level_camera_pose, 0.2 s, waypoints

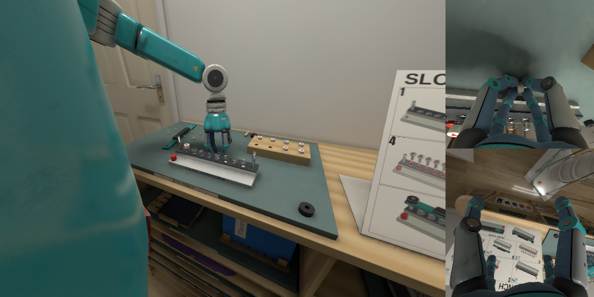R 348 -51 -52, 0 100 0, -57 0 82, 126, tips 0 -73 123, 72 0 123, 0 72 123, -72 0 123. L -13 236 414, 4 99 -16, 83 6 55, 14, tips 0 15 123, 13 0 123, 0 -13 124, -13 0 124. Base. Head 55 28. Camera 266, 0 47 88, 100 0 0
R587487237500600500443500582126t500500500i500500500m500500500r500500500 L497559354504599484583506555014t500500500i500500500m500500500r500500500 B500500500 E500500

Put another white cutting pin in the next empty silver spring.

L497556354504599484583506555000t500497498i495500497m500506497r507500497 E499500
